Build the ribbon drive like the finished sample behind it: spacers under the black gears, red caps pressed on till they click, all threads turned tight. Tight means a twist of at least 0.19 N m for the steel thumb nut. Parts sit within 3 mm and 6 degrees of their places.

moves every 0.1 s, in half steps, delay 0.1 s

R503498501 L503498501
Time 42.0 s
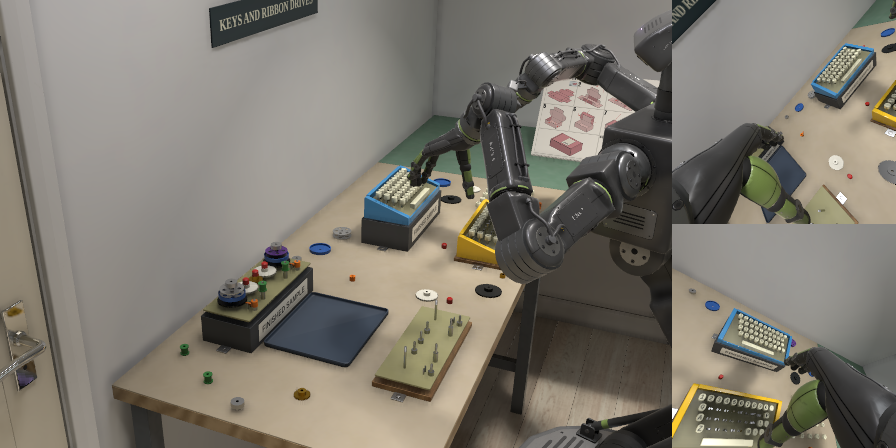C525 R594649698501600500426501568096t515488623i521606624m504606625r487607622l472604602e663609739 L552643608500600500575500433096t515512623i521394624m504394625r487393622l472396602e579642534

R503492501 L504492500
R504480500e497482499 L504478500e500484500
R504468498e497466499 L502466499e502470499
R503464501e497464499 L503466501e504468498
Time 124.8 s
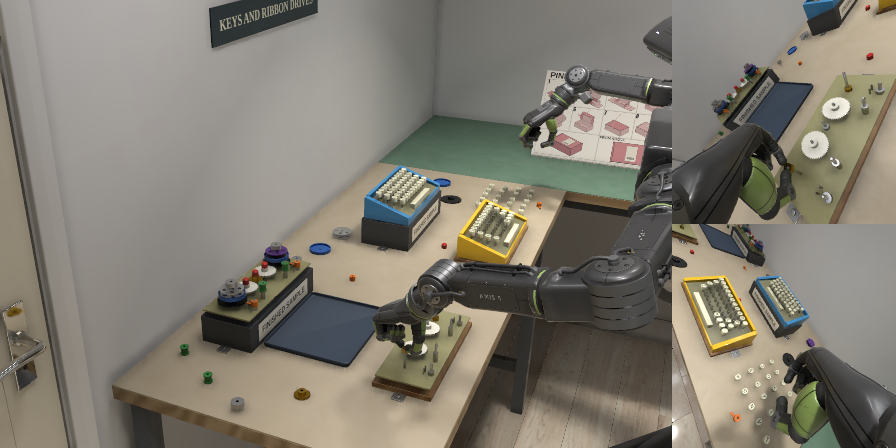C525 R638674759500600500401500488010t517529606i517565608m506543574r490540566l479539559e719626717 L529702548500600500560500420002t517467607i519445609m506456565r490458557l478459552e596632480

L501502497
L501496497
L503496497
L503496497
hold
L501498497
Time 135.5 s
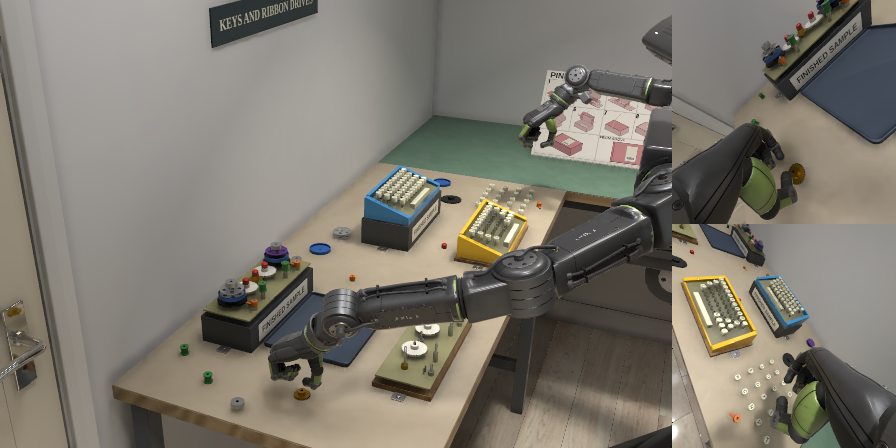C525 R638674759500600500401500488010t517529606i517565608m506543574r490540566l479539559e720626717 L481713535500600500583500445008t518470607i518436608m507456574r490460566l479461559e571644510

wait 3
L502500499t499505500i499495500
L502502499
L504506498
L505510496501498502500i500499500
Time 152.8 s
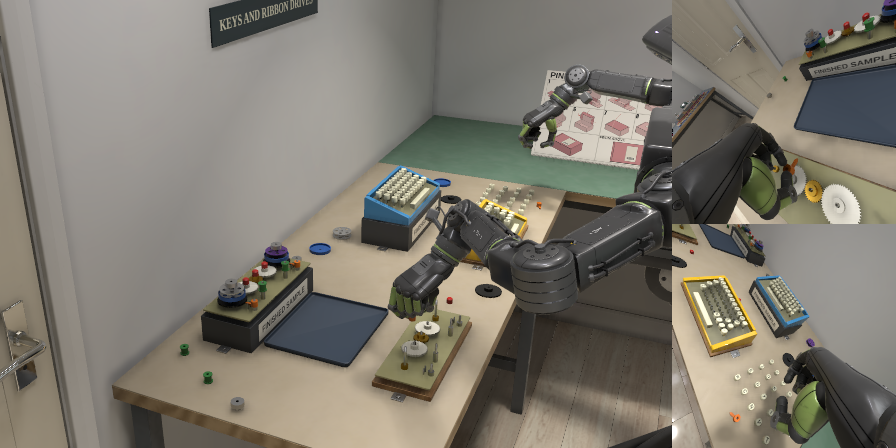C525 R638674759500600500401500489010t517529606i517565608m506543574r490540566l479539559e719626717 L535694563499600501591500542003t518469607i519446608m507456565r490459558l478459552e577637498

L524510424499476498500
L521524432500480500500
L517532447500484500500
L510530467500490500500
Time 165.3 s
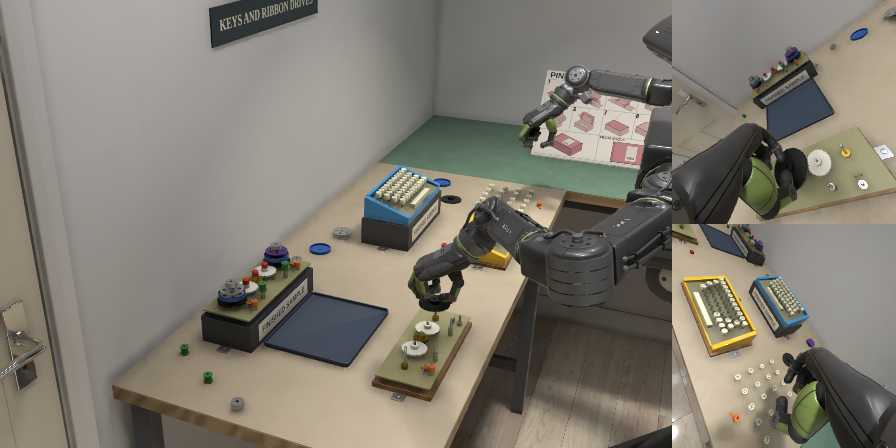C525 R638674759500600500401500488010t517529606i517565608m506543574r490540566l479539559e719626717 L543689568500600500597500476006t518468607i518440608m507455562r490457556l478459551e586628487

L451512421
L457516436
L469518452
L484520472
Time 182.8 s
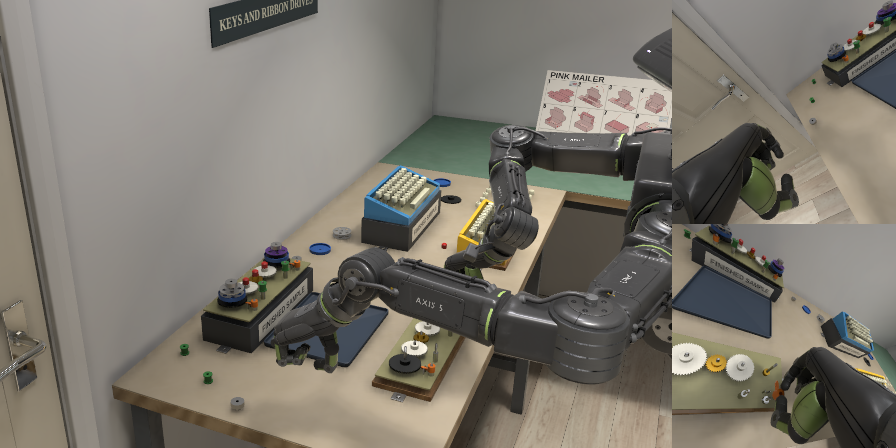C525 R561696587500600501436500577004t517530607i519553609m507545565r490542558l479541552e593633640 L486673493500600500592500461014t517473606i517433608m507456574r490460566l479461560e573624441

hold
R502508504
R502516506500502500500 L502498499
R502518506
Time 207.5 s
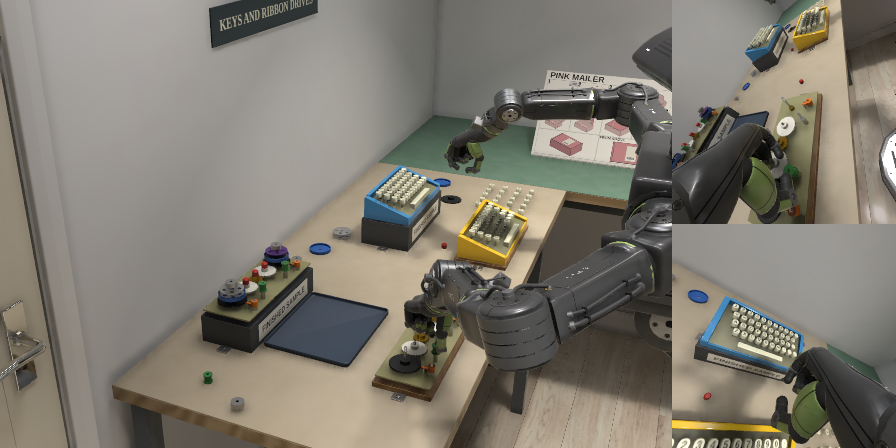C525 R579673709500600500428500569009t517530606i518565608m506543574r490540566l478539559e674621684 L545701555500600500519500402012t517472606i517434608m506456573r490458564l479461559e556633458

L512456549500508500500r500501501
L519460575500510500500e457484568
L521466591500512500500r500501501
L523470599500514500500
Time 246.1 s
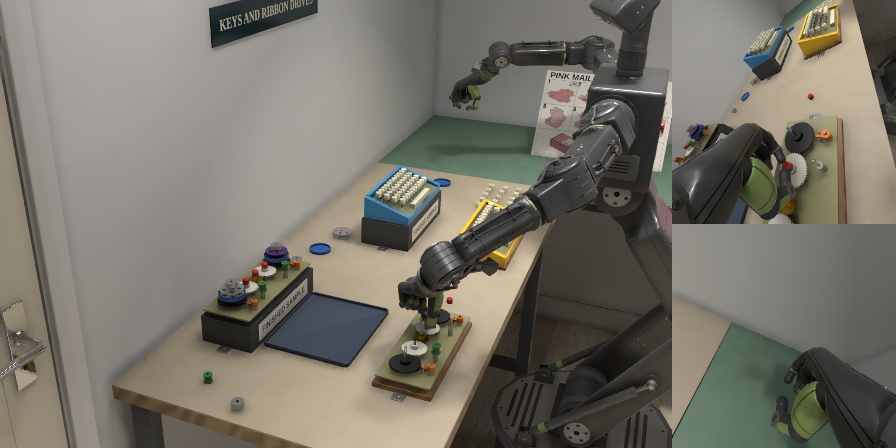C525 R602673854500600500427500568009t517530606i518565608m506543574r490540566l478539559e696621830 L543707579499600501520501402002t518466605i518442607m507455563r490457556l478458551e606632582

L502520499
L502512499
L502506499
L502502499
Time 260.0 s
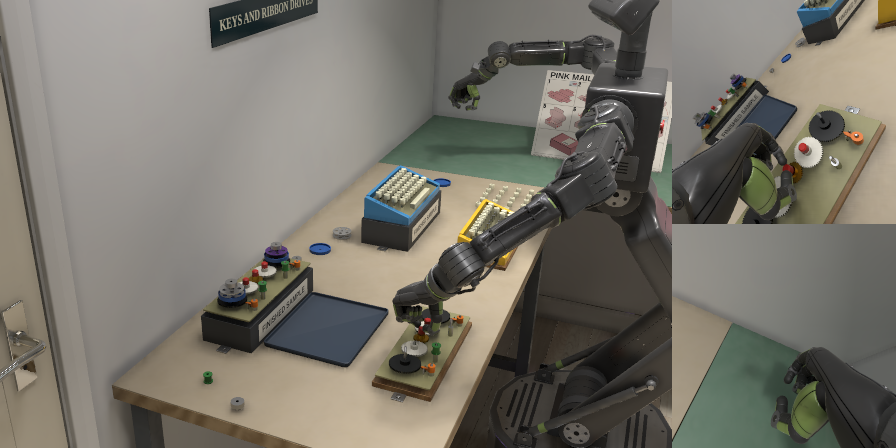C525 R601673854500600500427500568009t517530606i518565608m506543574r490540566l478539559e696621830 L539705570502600500565499424003t518468608i519445609m506455564r490458558l478459552e613627578

L502500499t500493495i503512492m500501501r500500501l501500501
Lt501486491i504518487
L502502499t501481488i505522483
L503504501m500499499r499499499l500500499
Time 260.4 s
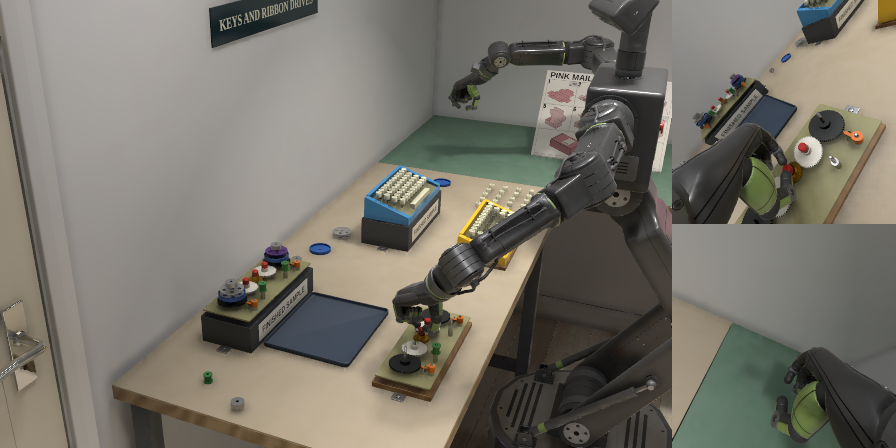C525 R601673854500600500427500568009t517530606i518565608m506543574r490540566l478539559e696621830 L539705570502600500565499424003t517468608i519445609m506456565r490458558l479459553e613627578

L503508501m500499498
L502514499t502481487r500499498
L502518499i505522483l500499499
L500524500
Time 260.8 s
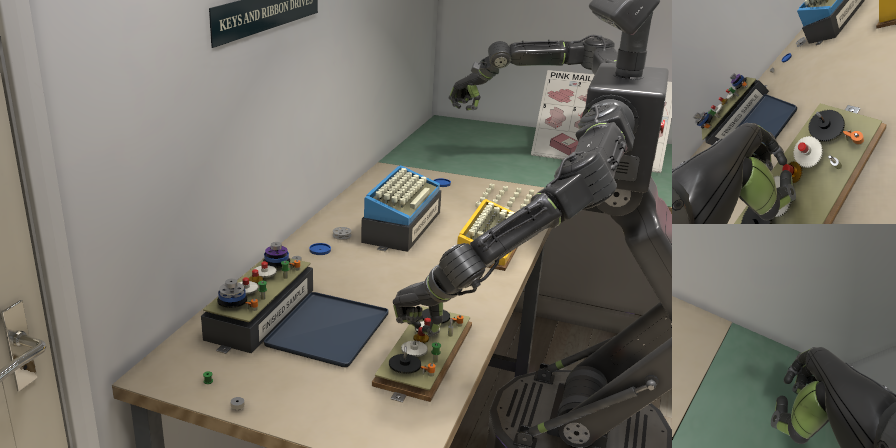C525 R602673854500600500427500568009t517530606i518565608m506543574r490540566l478539559e696621830 L539706570501600500566499425003t517468608i519445609m506455563r490457557l478459552e613628578

L500528500t503480487i505521484
L502530499
hold
L500528500
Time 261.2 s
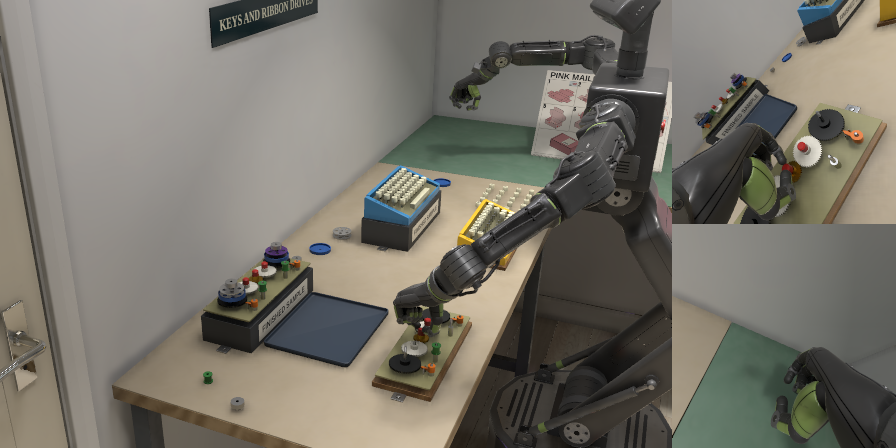C525 R602673854500600500427500568009t517530606i518565608m506543574r490540566l478539559e696621830 L539706570501600500566500425003t517467607i518444608m506455563r490457556l478458551e612628579

L500520500
L501512502
L501506502
L501502502
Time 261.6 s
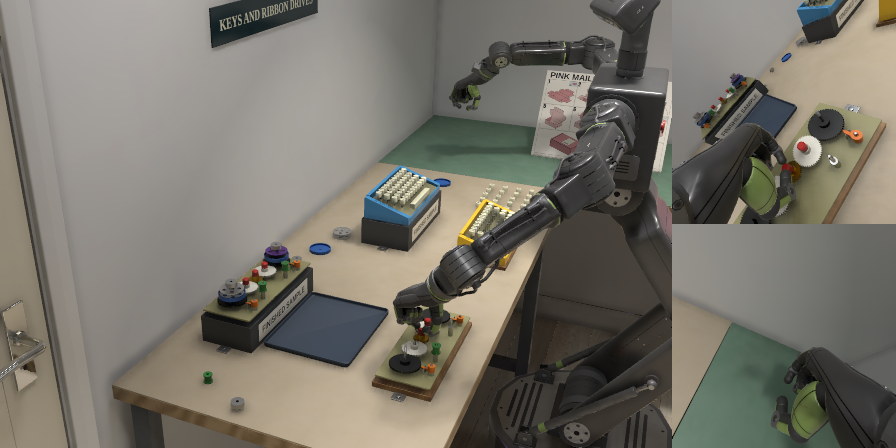C525 R602673854500600500427500568009t517530606i518565608m506543574r490540566l478539559e696621830 L539706569502600500566499425003t517467607i518444608m506455563r490457556l478458551e612628578

L501500502
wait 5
L500500500t502485489i504519487m500500499
L500498500t501489492i503515491
L501496502t501492494i503512493
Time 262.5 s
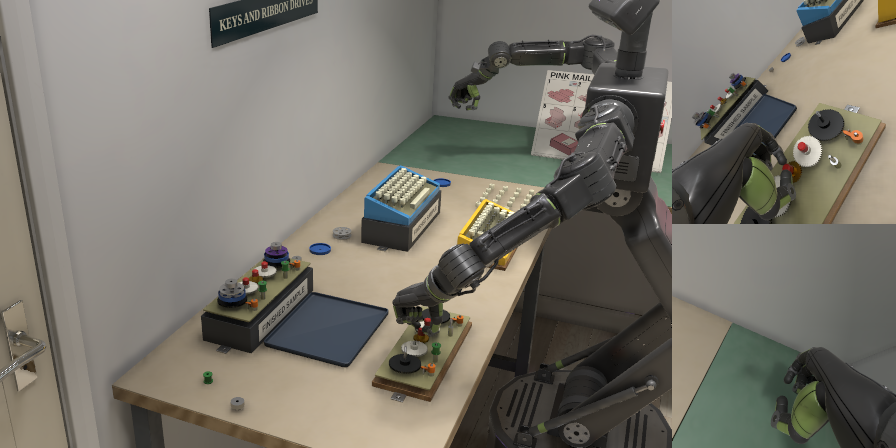C525 R601673854500600500427500568009t517530606i518565608m506543574r490540566l478539559e696621830 L539706570502600500565499424003t518467608i519444609m506455563r490457556l478458551e613628578

Lt501494495i502510494
L500494500t501496496i502509495
Li501508496
L503492501t500497497
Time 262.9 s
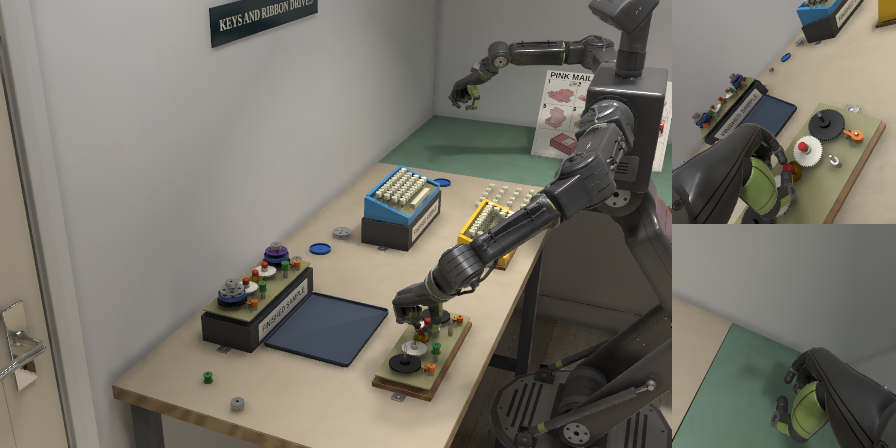C525 R601673853500600500427500568009t517530606i518565608m506543574r490540566l478539559e696621830 L539706569502600500565499424003t518468608i519444609m506455562r490457556l478458551e613628578

Lt499498497i501507497m500500501
L503494501i501506496m500500502r500501501l501501501
Lt499499497m500500503
Li501505497r500501502l501501502
Lm500501502
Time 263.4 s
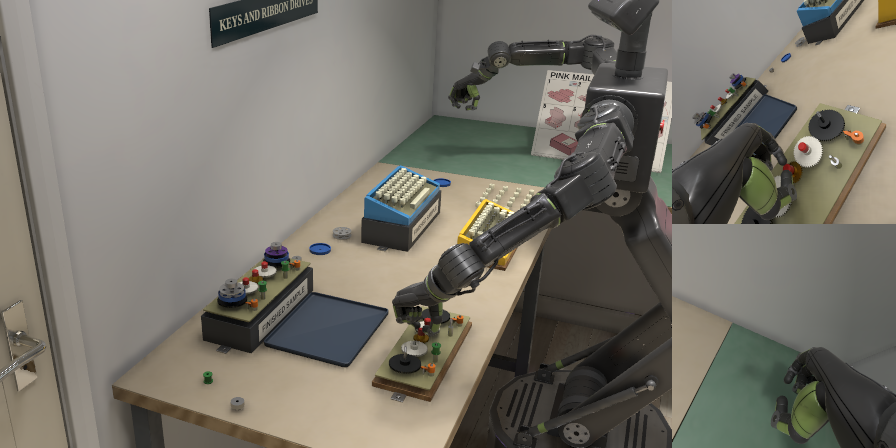C525 R601673853500600500427500568009t517530606i518565608m506543574r490540566l478539559e696621830 L539706570502600500565499424003t518468607i518445610m506455564r490458557l479459552e613627578

Lm500501502r500500502l500501502
hold
Li501504498m500500502
Lt500499500r500501501
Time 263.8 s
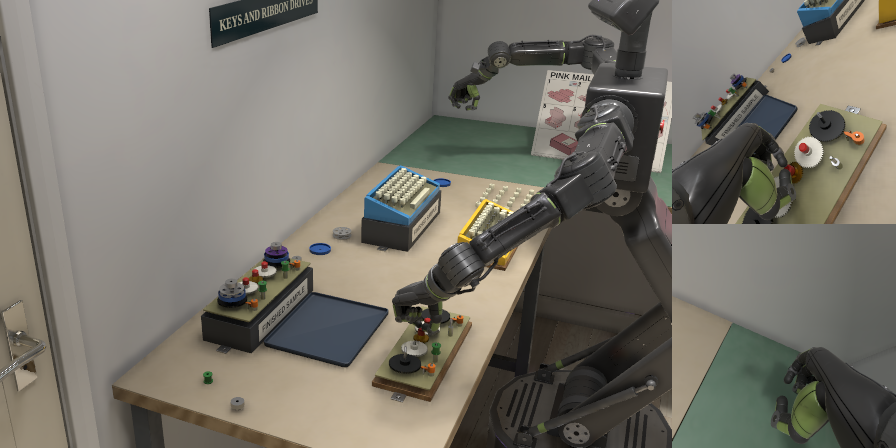C525 R601673854500600500427500568009t517530606i518565608m506543574r490540566l478539559e696621830 L539705570502600500565499424000t517467605i519449607m506456566r490458559l479460554e613627578

hold
Lt500502501i498487501m500500504r500501503l500501503
Lt500504501i498486501r500501503
Li498488501
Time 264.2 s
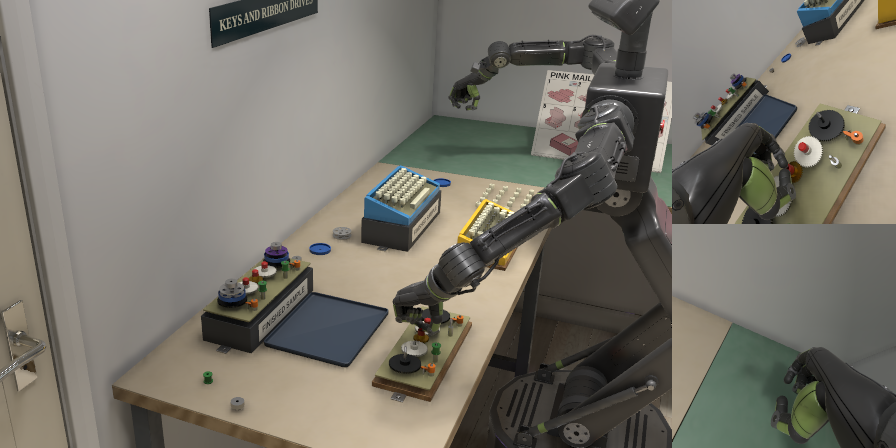C525 R601673853500600500427500568009t517530606i518565608m506543574r490540566l478539559e696621830 L539705569502600500565499424000t517467605i520448607m506456568r490459561l478460555e613627578

Lm500500502r500500502l500500502
L501496502m500500502r500500502
L501486502m500500502l501500502
L503476501m500500502r500500502
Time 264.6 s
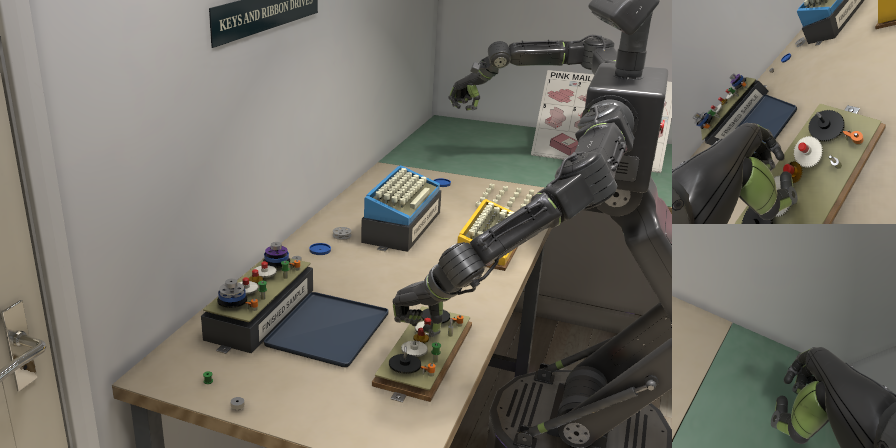C525 R601673853500600500427500568009t517530606i518565608m506543574r490540566l478539559e696621830 L539705570502600500565499424009t517470606i518436608m507456572r490460564l478461558e613627578

L504468498
L504466500l500500501
L503470501
L503480501
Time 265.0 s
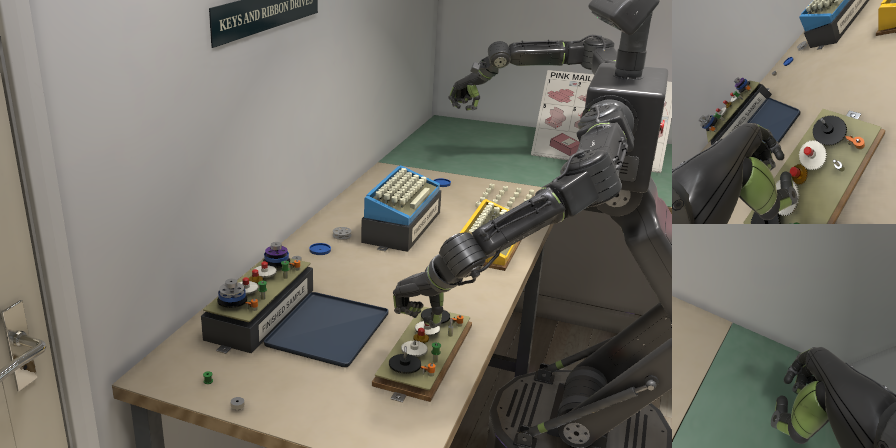C525 R601673854500600500427500568009t517530606i518565608m506543574r490540566l478539559e696621830 L539700570502600500565499424009t517470606i518436608m507457574r490460566l479461559e616626577

L502488499
hold
hold
L501498502
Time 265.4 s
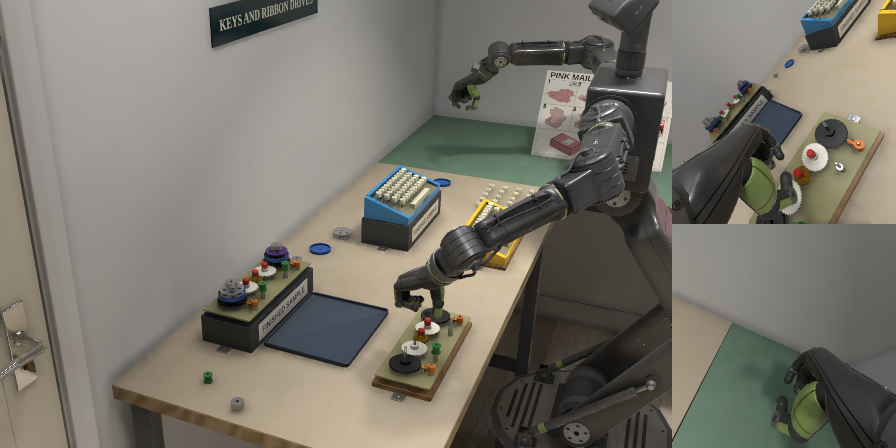C525 R601673853500600500427500568009t517530606i518565608m506543574r490540566l478539559e696621830 L539697569502600500565499424009t517470606i518436608m507457574r490460566l479461560e617625577

hold
Lt500502504i500497505m499500504
Lt500513514i500483515m499495523
Lt501525518i502469517m497472544
Lt499535513i504466510m499448544
Lt499528504i506476501m500449527
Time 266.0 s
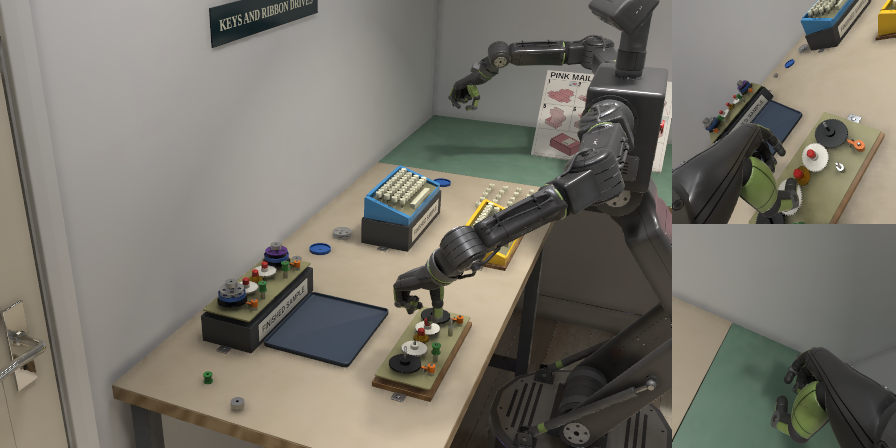C525 R601673854500600500427500568009t517530606i518565608m506543574r490540566l478539559e696621830 L539697569502600500565499424032t518482619i517419623m505452598r490460566l479461560e616625577

Lt498516499i505489499m503466507
Lt498508498i503496499m502482500
hold
Lm501495500
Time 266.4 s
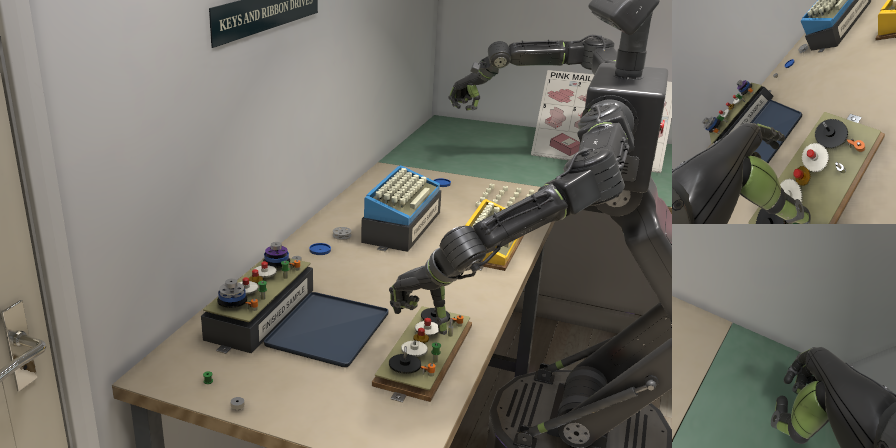C525 R601673854500600500427500568009t517530606i518565608m506543574r490540566l478539559e696621830 L539697569502600500565499424096t516510624i524395624m506399625r490460566l479461560e616625577

hold
L502496504t500494501i500508501m500507500
L498488512t500488501i500516501m500513500
L492480523500498500500t500486501i500515501m500513500
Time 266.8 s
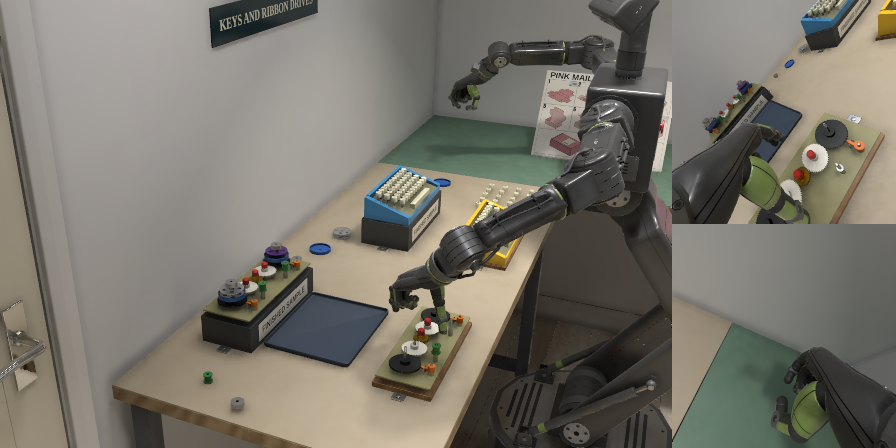C525 R601673853500600500427500568009t517530606i518565608m506543574r490540566l478539559e696621830 L539697570502600500565499424095t515509624i524400625m506398625r490460566l479461560e616625577

L483478546t500487500i500512500m500513500
L473482568500498500500t500489500i500505500m500511500
L465488587500496500500t500494500i500505500m500505500
L458494596500496500500i500501500
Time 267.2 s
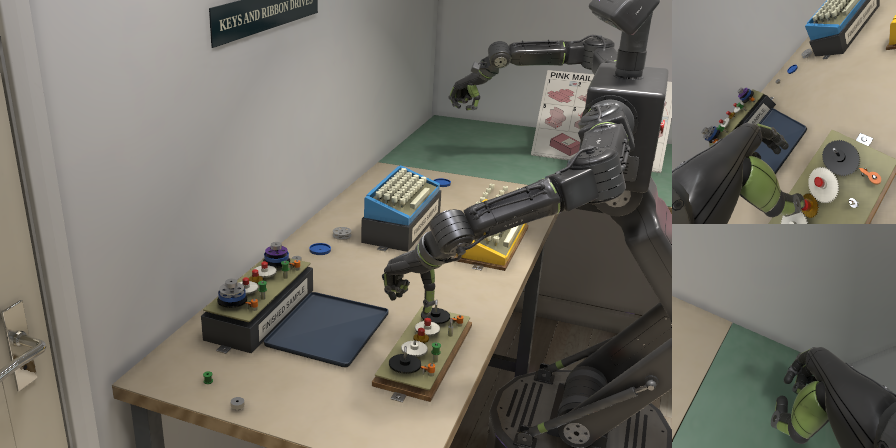C525 R601673853500600500427500568009t517530606i518565608m506543574r490540566l478539559e696621830 L534693581502600500567499426064t515493624i524414625m506414625r490460566l479461560e617624576

L457500599500496500500t500495500i500503500m500501500r500500499l500500499
L458502600500496500500t500499500i500501500m500500501r499500500l501500500
L460504600500496500500t500495500i500503500m500503500r500500499l500500499
L460504600501496502500t500501500i500499500m500501500r500500501l500500501
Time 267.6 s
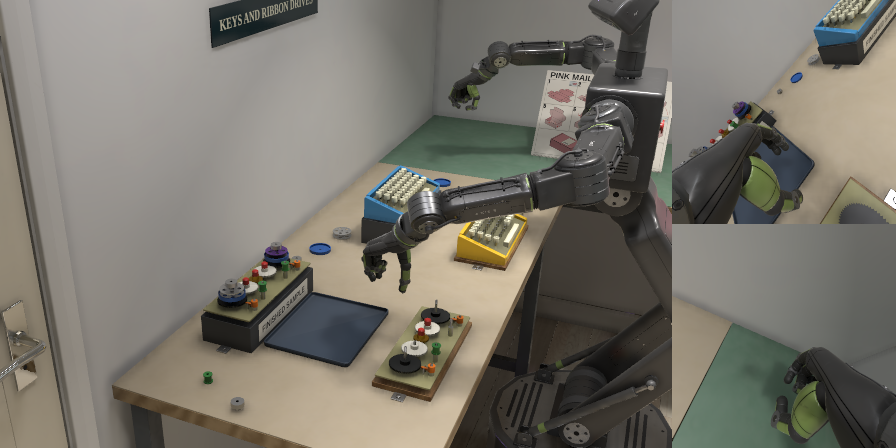C525 R601673854500600500427500568009t517530606i518565608m506543574r490540566l478539559e696621830 L524694603502600500569499428059t515490624i524416625m506415625r490460565l479461559e612627579

L459506598501494502500i500499500
L459506598i500499500
L459508598500496500500
L459508598500496500500e445516543
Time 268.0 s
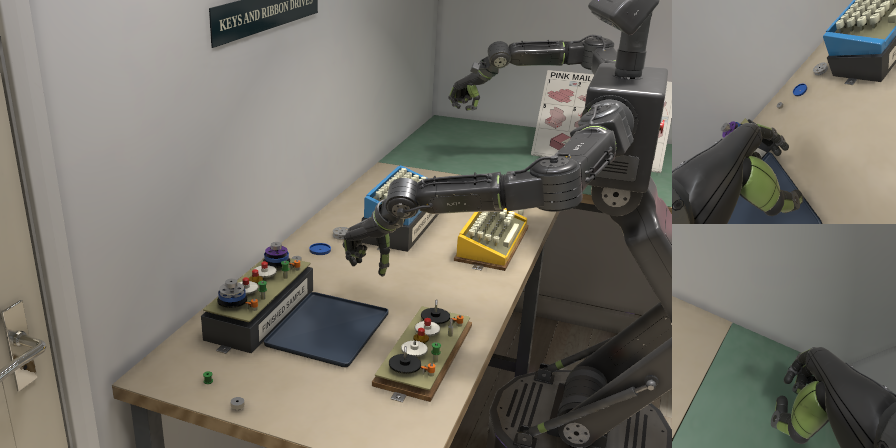C525 R601673854500600500427500568009t517530606i518565608m506543574r490540566l478539559e696621830 L514696624501600500571499430059t515490624i524416625m506416625r490460566l479461560e602632584

L457508599500496500500e443514550
L458508596501494502500e443516555
L461512597e445518560
L459512598499496503500e444514567
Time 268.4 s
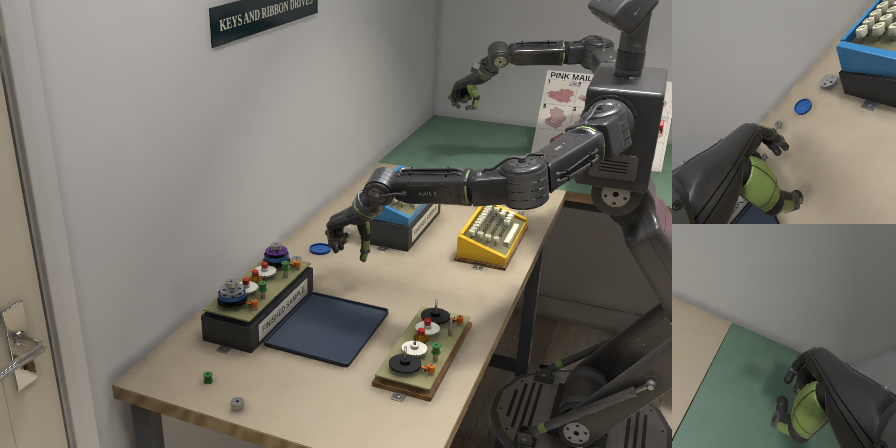C525 R601673854500600500427500568009t517530606i518565608m506543574r490540566l478539559e696621830 L505698646501600501574500433059t515491624i524416625m506416625r490460566l479461560e590635595

L458512596498496501500
L458514596500496500500
L460516595501496502500
L461518593501494502500
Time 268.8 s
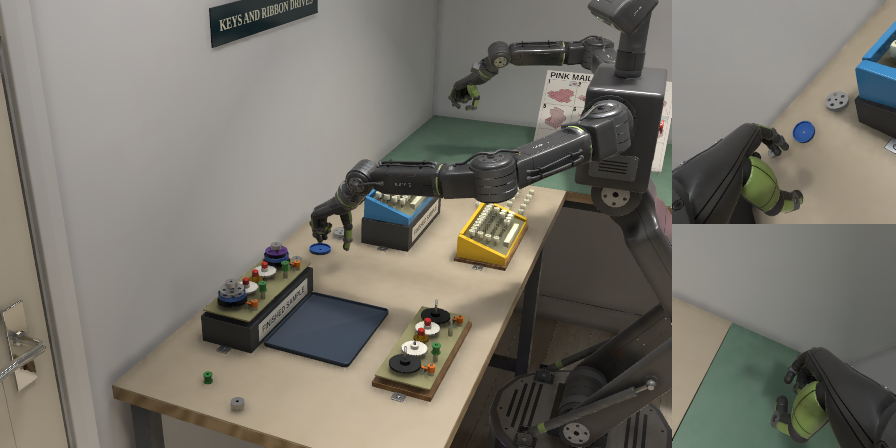C525 R601673854500600500427500568009t517530606i518565608m506543574r490540566l478539559e696621830 L495702667502600501576499435059t515491624i524416625m506416625r490460566l479461560e578639611

L465520582
L472520566499498503500
L482518545499498503500
L489516526
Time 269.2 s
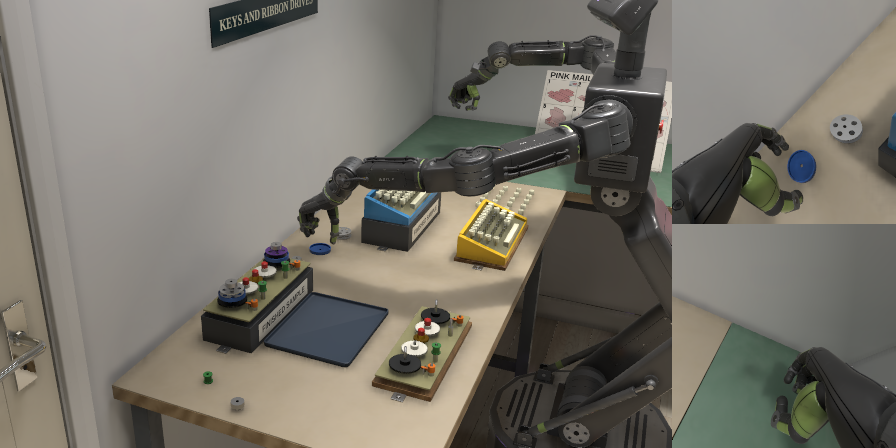C525 R601673854500600500427500568009t517530606i518565608m506543574r490540566l478539559e696621830 L488707684501600500577500436059t515491624i524416625m506416625r490460566l479461560e571642630

L496514510
L500508500
L501502497
hold
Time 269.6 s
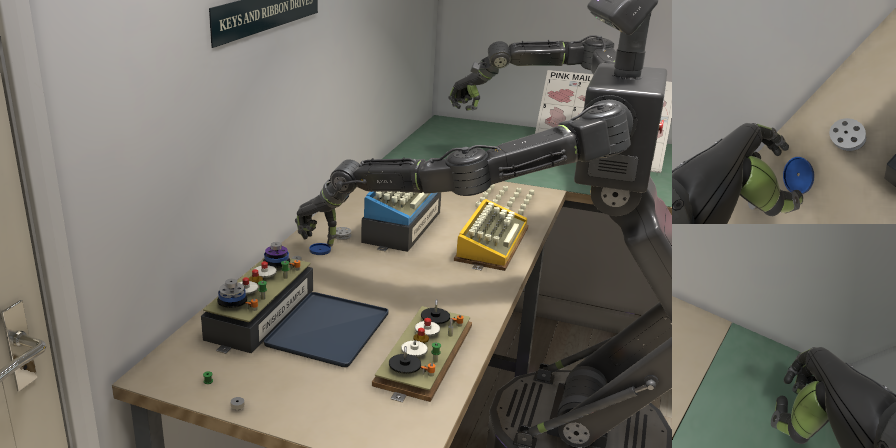C525 R601673854500600500427500568009t517530606i518565608m506543574r490540566l478539559e696621830 L487709686500600500577500437059t515491624i524416625m506416625r490460566l479461560e570644635

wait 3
L503498497
L502498495
L502498495
hold
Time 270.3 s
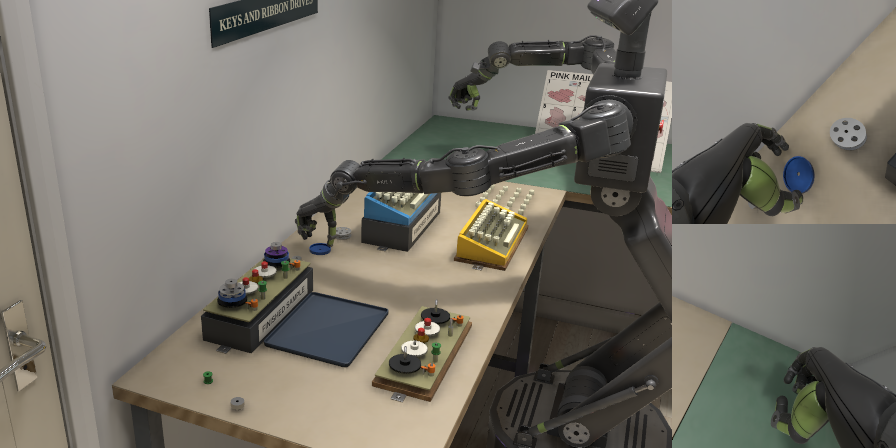C525 R601673854500600500427500568009t517530606i518565608m506543574r490540566l478539559e696621830 L487710686500600500577500437059t515491624i524416625m506416625r490460566l479461560e570644635

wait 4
L503506497
L503512497
L504516498
L504514498
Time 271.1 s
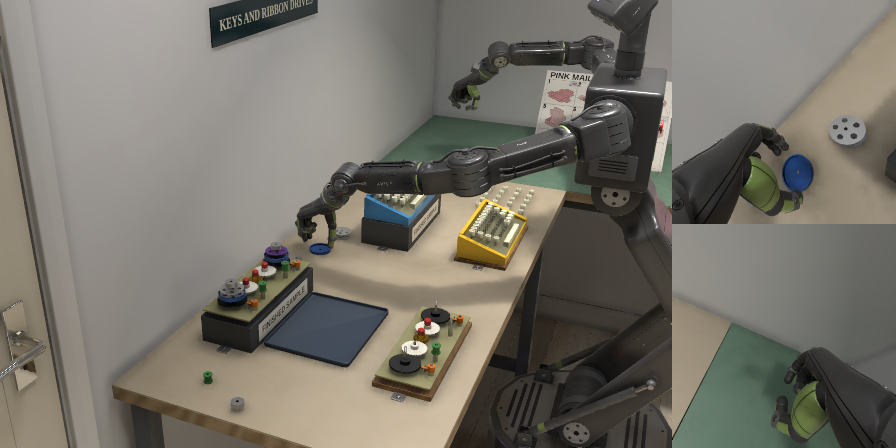C525 R601673854500600500427500568009t517530606i518565608m506543574r490540566l478539559e696621830 L487711686500600500578500437059t515491624i524416625m506416625r490460566l479461560e570645635

L504512498
L502506499
hold
hold
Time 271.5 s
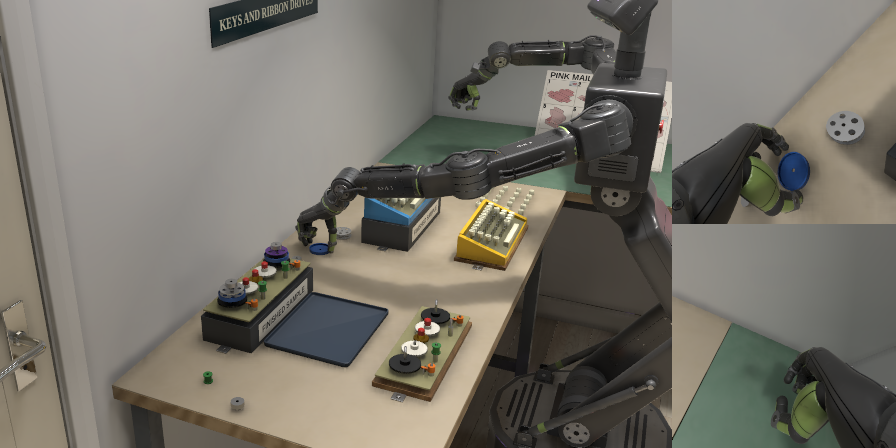C525 R601673854500600500427500568009t517530606i518565608m506543574r490540566l478539559e696621830 L487714686500600500577500437059t515491624i524416625m506416625r490460566l479461560e570647636

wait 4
Lt500494500i500505500m500505500
hold
Li500505500m500505500
Lt500496500i500505500m500505500
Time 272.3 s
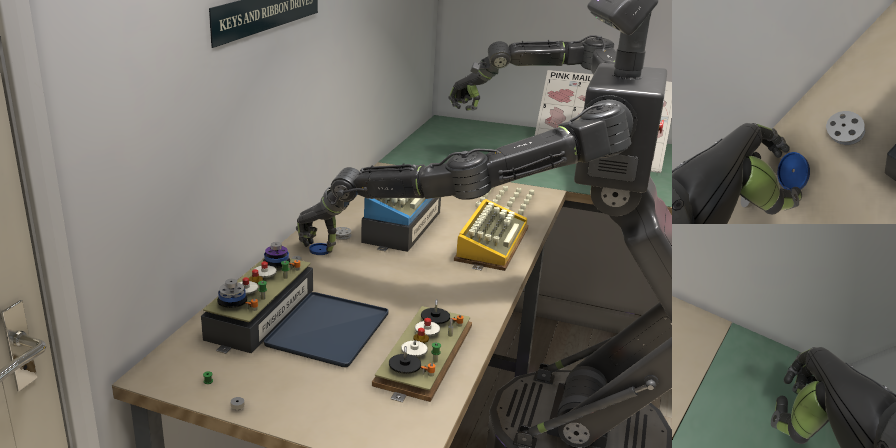C525 R601673854500600500427500568009t517530606i518565608m506543574r490540566l478539559e696621830 L487714686500600500577500437051t515486624i524420625m506420625r490460566l479461560e570647636

Lt500496500i500505500m500505500
Li500505500m500505500
Lt500501500i500499500m500505500
Lt500502500m500505500
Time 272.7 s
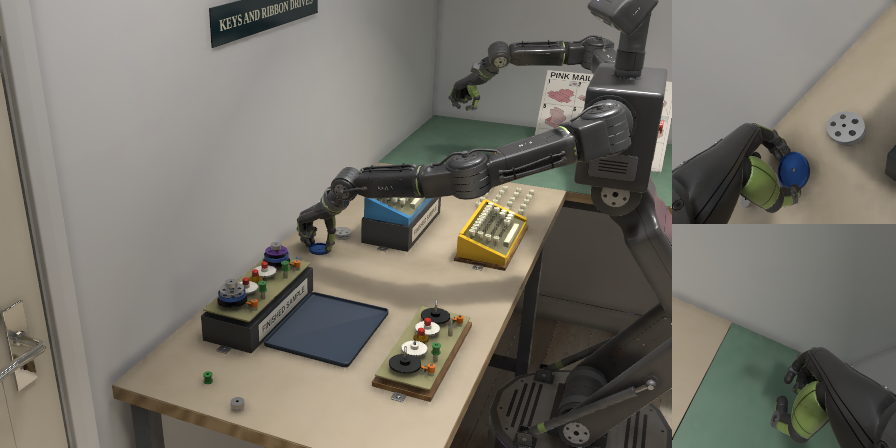C525 R601673854500600500427500568009t517530606i518565608m506543574r490540566l478539559e696621830 L487714686500600500578500437043t515483624i524425625m506425625r490460566l479461560e570647636

Lt500496500i500503500m500502500l500500499
Lt501486498i499508499m500504498r500500497l500500498
Lt501478496i499512498m500507497l501500497
Lt501480496i499510498m500508497r500500497
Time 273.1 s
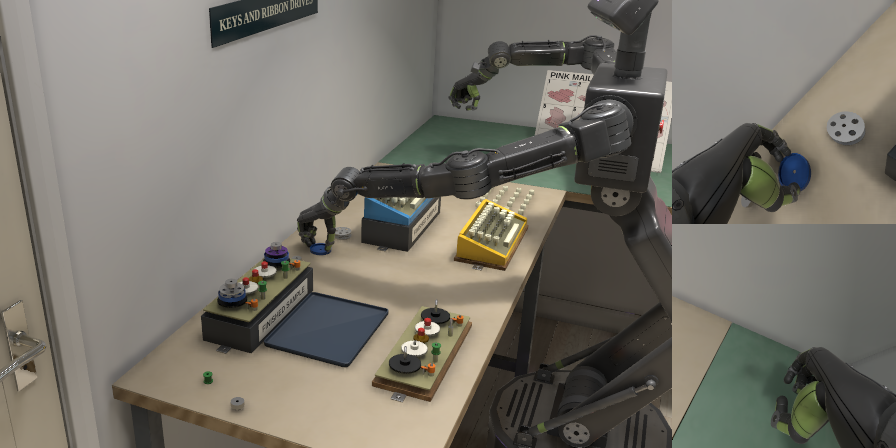C525 R601673854500600500427500568009t517530606i518565608m506543574r490540566l478539559e696621830 L487714686500600500578500437037t515480624i523429625m506427625r490460565l478461559e570647636

Lr500500497l501499497
Lr500500497
Lr500500497l501500498
Lr500500497l500500498
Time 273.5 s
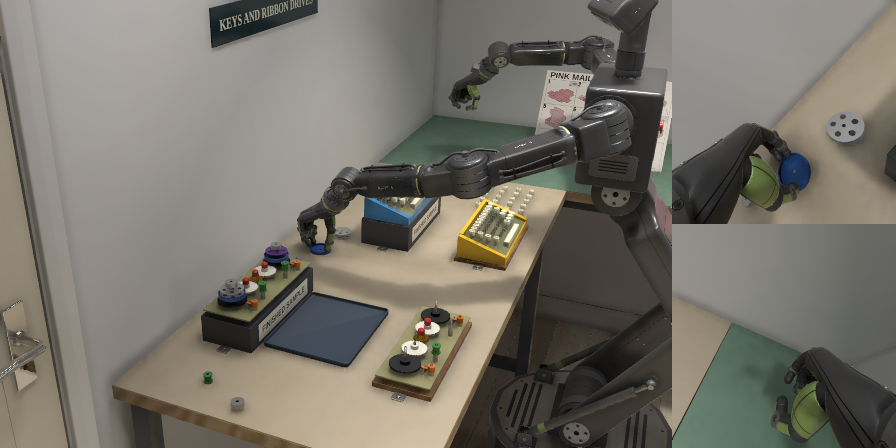C525 R601673854500600500427500568009t517530606i518565608m506543574r490540566l478539559e696621830 L487714686500600500578500437036t514480624i524429625m506427625r490460561l479460555e570647636

hold
L503496497r500499497l500500498
L503488497
L507478491l500499498
L517470478501502502500r499499498e505478456
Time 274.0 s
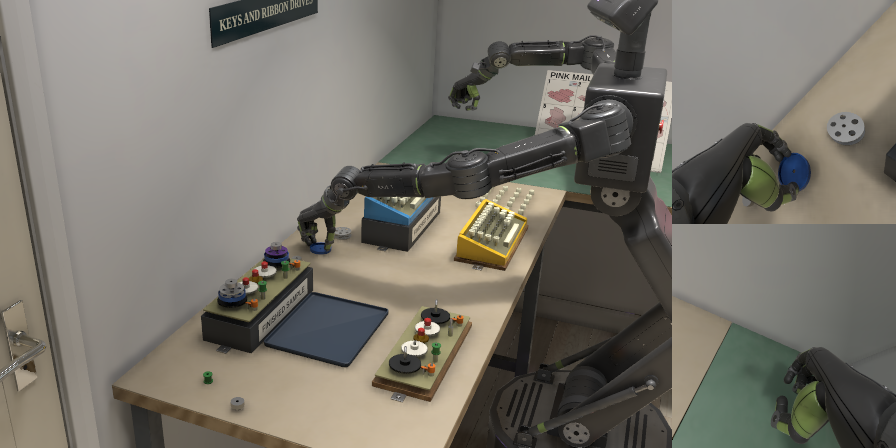C525 R601673854500600500427500568009t517530606i518565608m506543574r490540566l478539559e696621830 L487712686500600500578500437036t514480624i524429625m506427625r491459558l479460553e570646636

L528470458500504500500
L537470443500506500500
L545470431500508500500r500498499l500499499
L551470422500508500500
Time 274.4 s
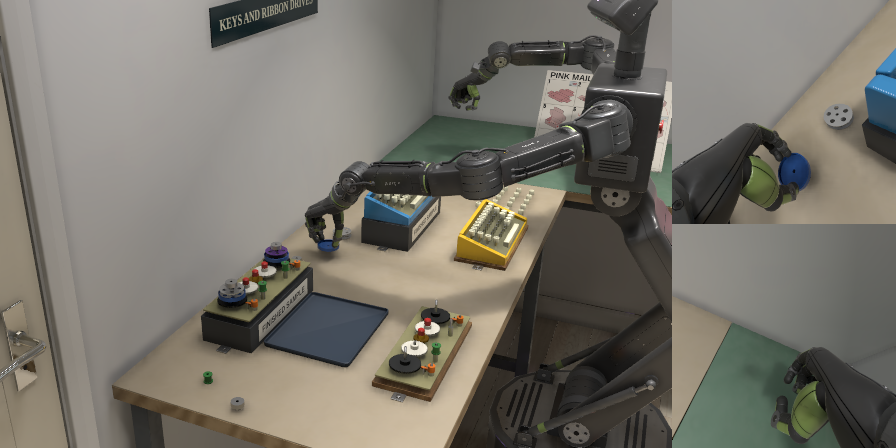C525 R601673854500600500427500568009t517530606i518565608m506543574r490540566l478539559e696621830 L493706676499600500575500434036t514480624i524429625m506427625r490458556l478459551e573642623

L557470415502508499500
L559470414501510497500
L560472411499510498500
L558474412500510500500
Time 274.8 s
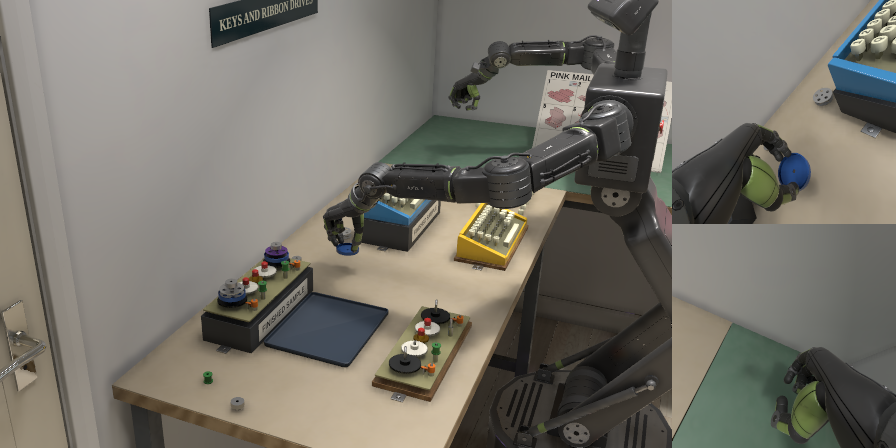C525 R601673854500600500427500568009t517530606i518565608m506543574r490540566l478539559e696621830 L505700658500600500571500429036t514480624i524429625m506427625r490457555l478458551e583638603

L558476412502510499500
L558474412502510499500
L559476410500510500500
L559478410499510498500
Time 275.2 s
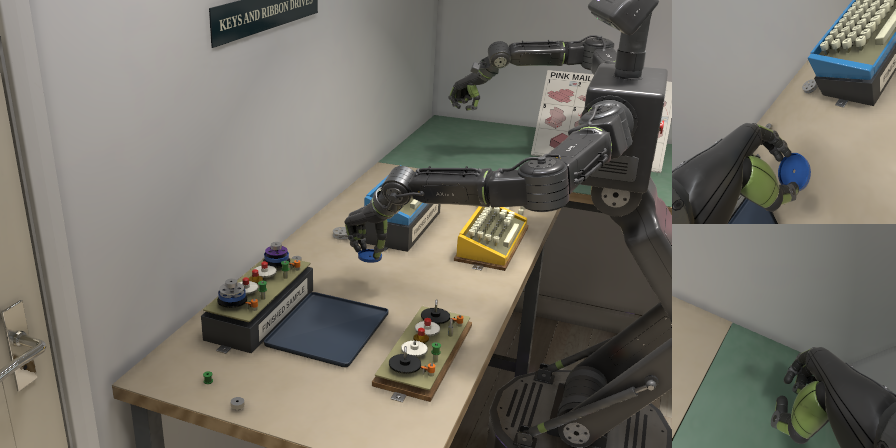C525 R601673854500600500427500568009t517530606i518565608m506543574r490540566l478539559e696621830 L518695639499600500566501425036t514480624i524429625m506427625r490457555l478458551e597633588

L560478411499510498500
L558478412502508499500
L560480411502510499500
L558484412500510500500
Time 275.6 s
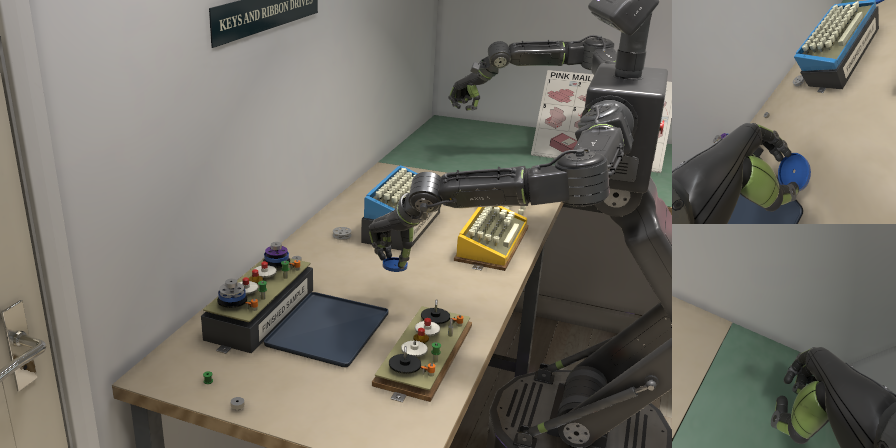C525 R601673854500600500427500568009t517530606i518565608m506543574r490540566l478539559e696621830 L530691619500600501560501420036t514480624i524429625m506427625r490457555l478458551e612627579

L557486410500510500500e556482478
L558488412500510500500e556488483
L553492421500508500500
L545502433500506500500
